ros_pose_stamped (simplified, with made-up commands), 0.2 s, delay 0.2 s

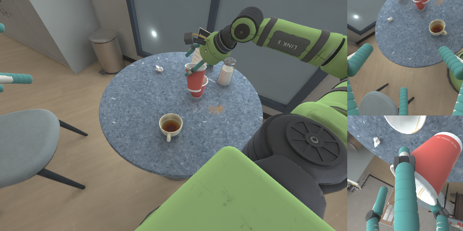R 439 -430 942, 60 12 -79, -80 16 -58, 78. L 442 5 1147, 21 -75 -63, -96 -27 0, 102. Camera 106 -49 1305, 45 -39 -80, -66 -76 0
right_pose: {position: {x: 0.4392, y: -0.4303, z: 0.9420}, orientation: {x: -0.626, y: 0.710, z: -0.159, w: 0.280}}
right_gripper: {position: 0.0779}
left_pose: {position: {x: 0.4425, y: 0.0054, z: 1.1470}, orientation: {x: 0.717, y: -0.546, z: 0.345, w: 0.261}}
left_gripper: {position: 0.1020}

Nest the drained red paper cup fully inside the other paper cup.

right_pose: {position: {x: 0.4603, y: -0.4836, z: 0.9474}, orientation: {x: -0.601, y: 0.674, z: -0.313, w: 0.294}}
right_gripper: {position: 0.0769}
left_pose: {position: {x: 0.4425, y: 0.0055, z: 1.1470}, orientation: {x: 0.717, y: -0.546, z: 0.345, w: 0.261}}
